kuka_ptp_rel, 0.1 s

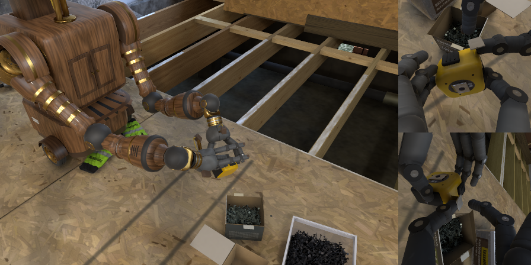R joints 44 -12 60 41 -78 -33, 738 62 222, 28 78 -56, 63 29 72, 15, tips 0 -19 145, 23 102 130, 0 13 146, -23 102 130. L joints 26 -6 90 17 -78 54, 713 102 181, 59 -39 -71, -61 -79 -7, 69, tips 0 37 148, 23 -62 146, 0 -50 148, -23 -51 148. Torso joints 16. Camera 1150 -630 1015, -47 62 -63, 80 60 -1

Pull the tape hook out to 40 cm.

R: PTP_REL {A1 0.45, A2 -0.04, A3 -0.47, A4 0.00, A5 0.08, A6 0.07}
R: GRIP(17.7)
R: SET_thumb({thumb_x 0.0, thumb_y -1.1, thumb_z 0.6})
L: GRIP(54.0)
